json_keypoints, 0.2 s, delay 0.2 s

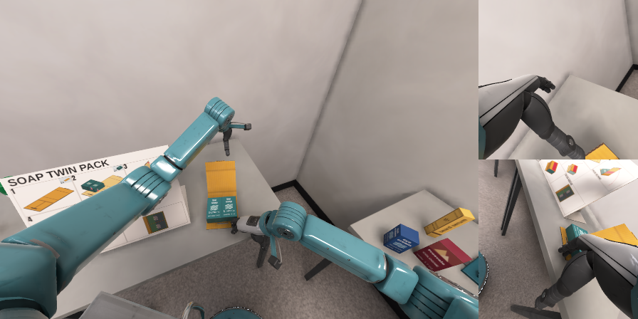R 360 39 18, -1 -5 -100, 29 96 -5, 96, tips 15 -12 123, 21 106 124, 4 106 125. L 657 195 177, 3 1 -100, -95 -31 -3, 96, tips 16 26 115, 21 -117 117, 4 -119 117. Base. Head 14 43. Camera 143 19 584, 71 17 -68, 23 -97 0
{"right": {"points": [361.8, 45.4, 137.9, 343.5, -16.2, 21.1, 377.3, 94.6, 15.0], "thumb": [15.4, -12.0, 122.8], "index": [21.2, 105.8, 124.2], "middle": [4.2, 105.8, 125.2]}, "left": {"points": [653.9, 193.9, 297.3, 602.3, 177.4, 175.5, 712.6, 213.2, 179.3], "thumb": [15.7, 25.8, 115.4], "index": [20.7, -117.0, 117.3], "middle": [3.9, -119.1, 117.4]}, "base": [0.0, 0.0, 0.000], "head": [0.236, 0.748]}

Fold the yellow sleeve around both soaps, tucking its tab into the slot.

{"right": {"points": [361.7, 45.4, 136.9, 343.5, -16.1, 20.1, 377.3, 94.7, 14.0], "thumb": [15.4, -12.0, 123.1], "index": [21.1, 105.8, 124.4], "middle": [4.2, 106.0, 125.2]}, "left": {"points": [665.0, 198.4, 250.2, 613.7, 181.9, 128.3, 723.9, 217.8, 132.2], "thumb": [14.7, 25.0, 115.8], "index": [20.8, -117.7, 117.0], "middle": [3.9, -117.9, 118.3]}, "base": [0.1, 0.0, 0.000], "head": [0.235, 0.748]}
